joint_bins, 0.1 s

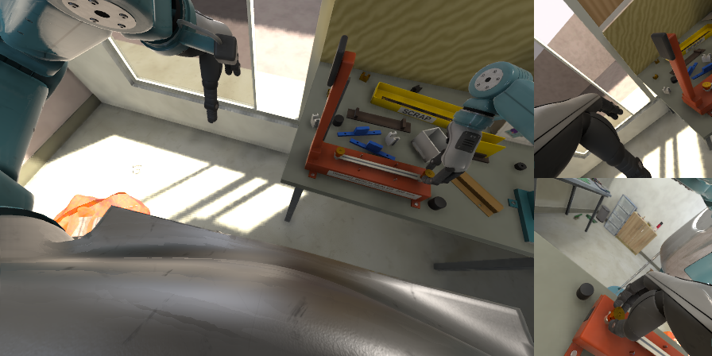R joints 73 40 -74 59 92 -114 -150, 455 -350 886, 0 0 -100, -98 17 0, 20, tips 15 26 124, 24 61 125, 7 62 125. L joints 81 42 -53 142 63 -116 81, 387 158 1107, 0 0 -100, -100 0 0, 96, tips 15 12 123, 21 -106 124, 4 -106 125. Torso joints 326. Base. Camera 121 14 1360, 42 10 -90, 24 -97 0

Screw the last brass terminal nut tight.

127 129 130 128 130 129 134 10 128 128 128 128 128 128 128 128 128 128 128 128 128 128 128 128 255 128 128 128 128 128 128 128 128 128 128 128 128 128
